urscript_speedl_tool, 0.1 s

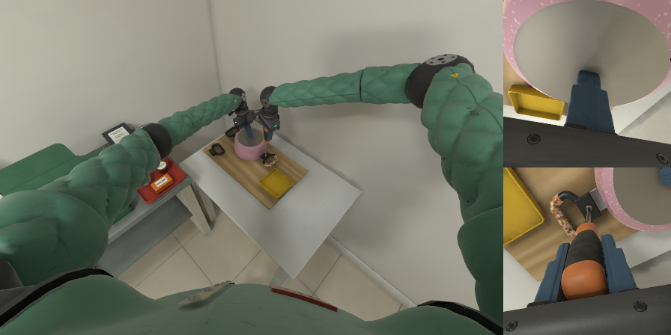R 76 712 706, 0 100 0, -46 0 89, 29. L -8 796 790, 30 91 -30, 71 0 70, 0. Base. Head 5 53. Camera 1661, 0 81 59, 100 0 0

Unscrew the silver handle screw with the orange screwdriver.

speedl(in_tool([-0.009, 0.000, 0.000, -0.01, 0.00, -1.97]), a=5) # right
rq_move(255) # right
speedl(in_tool([0.000, 0.000, 0.000, 0.00, 0.00, 0.00]), a=5) # left
rq_move(255) # left
set_base([0.000, 0.000, 0.00])
set_head([0.00, 0.00])
